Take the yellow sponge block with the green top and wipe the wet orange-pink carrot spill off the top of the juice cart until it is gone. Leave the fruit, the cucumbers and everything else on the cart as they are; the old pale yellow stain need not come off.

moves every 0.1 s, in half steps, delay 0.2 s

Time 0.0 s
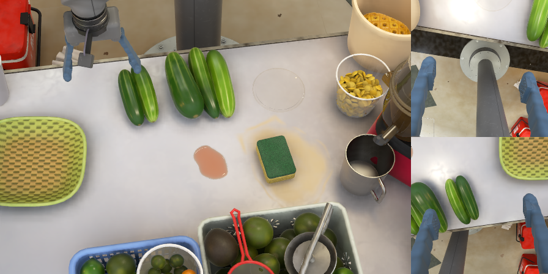C561 R450789446500600500401500486124e392744502 L543786506500600500401500485124e621737531

hold
R514502499
R537508496498498500500
R571514490496498499500
R604520488494496499500
R625524484492496499500
R637528484490494498500e593522460
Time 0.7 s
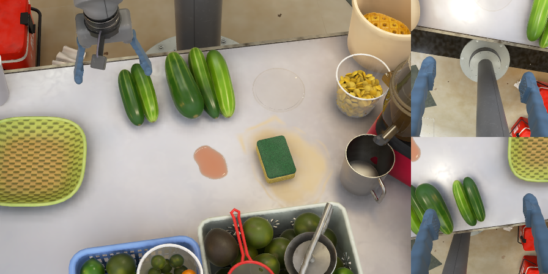C561 R458791445500600499401500485124e395744500 L543786506500600500401500485124e621737531

R639530482491494496500e600526463
R639532482491494496500e603528468
R639534484491496496500e608526473
R637536484490496498500e611526479
R637538484490494498500
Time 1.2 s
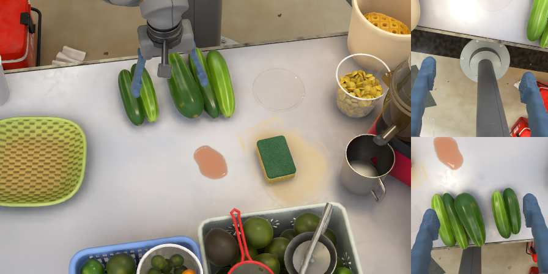C561 R487797441502600493402500481124e416748492 L543786506500600500401500485124e621737531

R635542483490494498500
R635546483491494496500
R631548483491496496500
R616548486490496498500
R595542489492496499500
